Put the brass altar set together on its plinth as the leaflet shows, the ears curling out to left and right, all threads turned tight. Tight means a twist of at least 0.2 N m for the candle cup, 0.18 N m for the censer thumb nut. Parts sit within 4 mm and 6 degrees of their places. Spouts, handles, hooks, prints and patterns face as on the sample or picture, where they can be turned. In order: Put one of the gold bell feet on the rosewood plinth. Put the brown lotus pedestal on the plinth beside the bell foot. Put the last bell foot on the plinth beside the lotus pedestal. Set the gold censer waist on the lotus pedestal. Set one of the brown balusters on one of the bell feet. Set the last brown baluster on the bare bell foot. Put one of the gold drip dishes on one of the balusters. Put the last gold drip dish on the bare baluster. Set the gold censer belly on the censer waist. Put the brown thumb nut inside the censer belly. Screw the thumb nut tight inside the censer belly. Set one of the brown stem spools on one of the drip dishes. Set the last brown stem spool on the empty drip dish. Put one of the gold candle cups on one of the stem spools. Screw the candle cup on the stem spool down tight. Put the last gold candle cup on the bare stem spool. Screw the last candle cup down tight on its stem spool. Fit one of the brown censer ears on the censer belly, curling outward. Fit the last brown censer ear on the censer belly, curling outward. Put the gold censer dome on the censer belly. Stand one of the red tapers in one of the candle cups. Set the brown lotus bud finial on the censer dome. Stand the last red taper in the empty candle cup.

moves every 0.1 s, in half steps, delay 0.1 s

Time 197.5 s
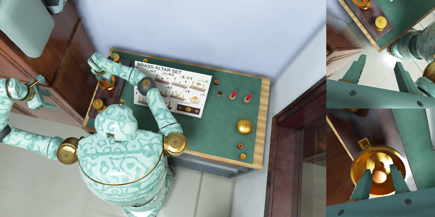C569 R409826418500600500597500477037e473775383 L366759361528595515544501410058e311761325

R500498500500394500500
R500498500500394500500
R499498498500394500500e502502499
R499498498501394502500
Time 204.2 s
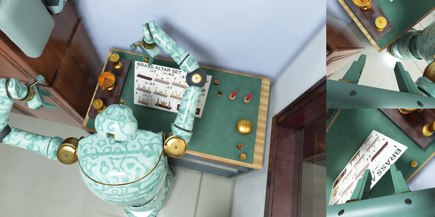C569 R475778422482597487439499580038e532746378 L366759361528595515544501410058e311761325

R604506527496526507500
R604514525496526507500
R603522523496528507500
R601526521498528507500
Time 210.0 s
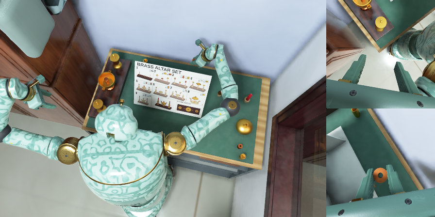C569 R533812442456585528554500584025e572776355 L366759361528595515544501410058e311761325

R405462525501510502500
R403466525501510502500
R403468523500510500500
R400470522500510500500
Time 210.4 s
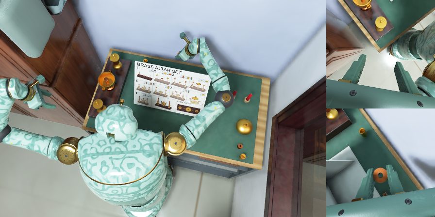C569 R512804448458585532561500580025e565772364 L366759361528595515544501410058e311761325

R400472522500510500500
R401476524500512500500e441474544
R400480522500512500500
R398482520502512499500
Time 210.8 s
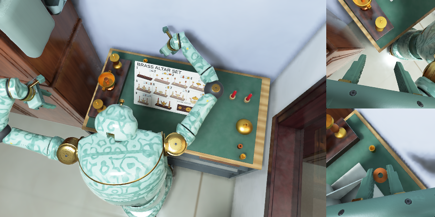C569 R490799453461586534567501574025e553768374 L366759361528595515544501410058e311761325

R397486518502512499500
R397490518500512500500
R396494515500512500500
R396500513502514499500
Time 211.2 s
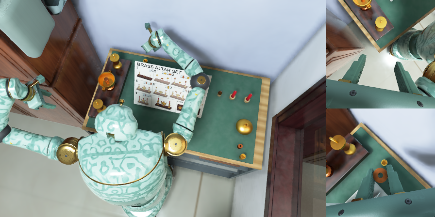C569 R467796457465586537573501568025e537764383 L366759361528595515544501410058e311761325

R397504510502514501500
R399512508501514502500
R398518506501514502500
R399526501502514499500
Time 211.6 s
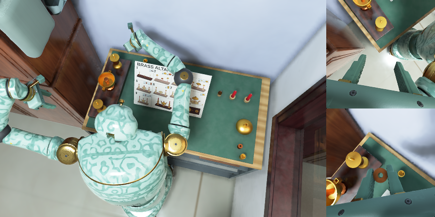C569 R442799459469586541581501559025e512763389 L366759361528595515544501410058e311761325

R402532497502514499500
R412532494502514501500
R426532494502512501500
R447526495502510501500
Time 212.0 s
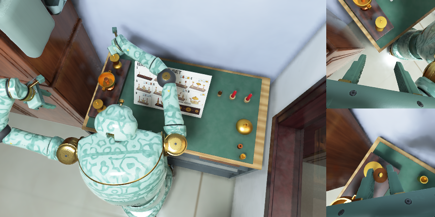C569 R422806458473585545587501550025e494766389 L366759361528595515544501410058e311761325

R466516494502506501500
R483508496
hold
hold
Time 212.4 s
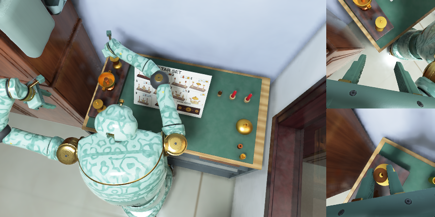C569 R417809458474585546588501548025e489768388 L366759361528595515544501410058e311761325

hold
R502506499499502498500
R502514499
R501516498
R501516498
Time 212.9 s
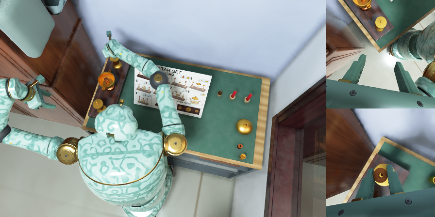C569 R417810458475585546588500547025e488768388 L366759361528595515544501410058e311761325

R502520499
R502526499
R502530499
R501530498
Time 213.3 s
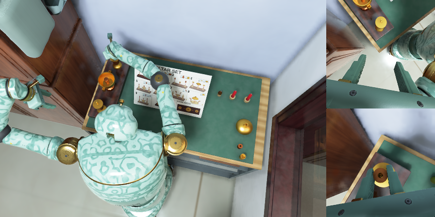C569 R418816458475585547588500547025e489772389 L366759361528595515544501410058e311761325

R499522498
R499514498
hold
hold
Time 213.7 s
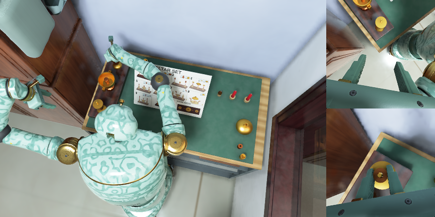C569 R418821458475585547588500547025e489774389 L366759361528595515544501410058e311761325

hold
R499500498500500500519
hold
hold
hold
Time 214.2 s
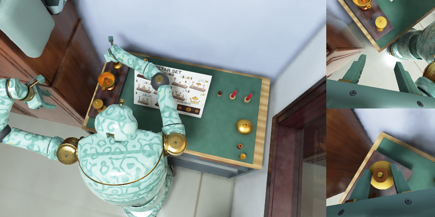C569 R417821458475585547588500547044e489774389 L366759361528595515544501410058e311761325

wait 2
R502482499
R501462498
R507438494
R513420488
